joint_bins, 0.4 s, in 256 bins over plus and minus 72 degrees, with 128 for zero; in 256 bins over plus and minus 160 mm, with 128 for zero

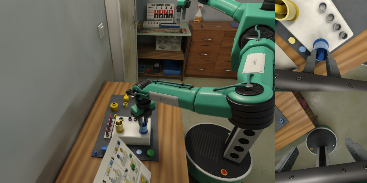R joints 103 29 -75 106 -72 106 -99, 495 -80 475, 0 0 -100, 0 -100 0, 110. L joints 72 89 -91 104 85 -71 -10, 441 572 150, 0 -1 -100, -44 -90 1, 23. Torso joints 727. Base. Camera 197 1049 764, 39 -68 -62, -88 -48 -2

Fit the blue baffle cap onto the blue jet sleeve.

128 128 128 128 128 128 128 255 131 132 133 128 131 121 124 53 128 128 128 128
